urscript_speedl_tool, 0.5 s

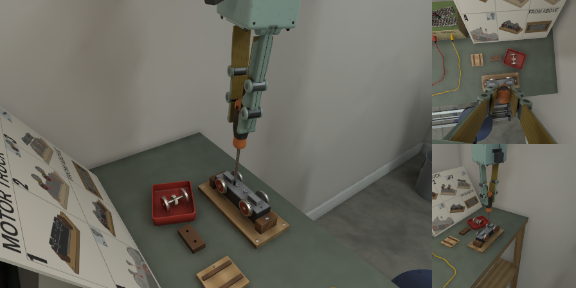R 49 250 493, -6 100 1, -36 -3 93, 32. Camera 477, 0 54 84, 100 0 0

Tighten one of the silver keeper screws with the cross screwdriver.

speedl(in_tool([0.000, 0.000, -0.002, 0.00, -0.01, 0.19]), a=5)
rq_move(255)
